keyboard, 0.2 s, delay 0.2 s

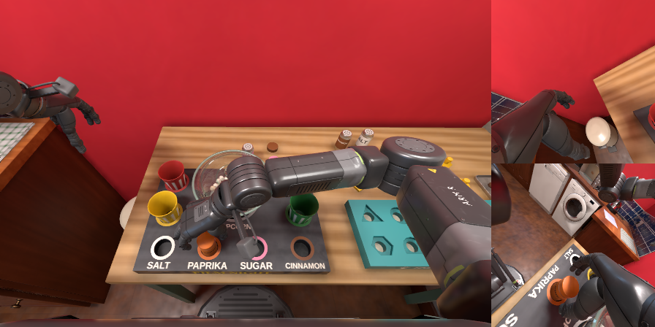R -95 497 163, 0 100 0, -98 0 -18, 66, tips 15 6 124, 24 87 126, 6 87 126, -10 40 64, -22 40 57. L -398 364 384, 0 100 0, 17 0 -99, 86, tips 15 3 125, 24 -98 125, 6 -97 125, -10 -40 66, -21 -39 59. Base. Head 0 52. Camera 1473, 0 78 62, 100 0 0

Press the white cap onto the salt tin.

R> r18 little 0 0 1 L> x1
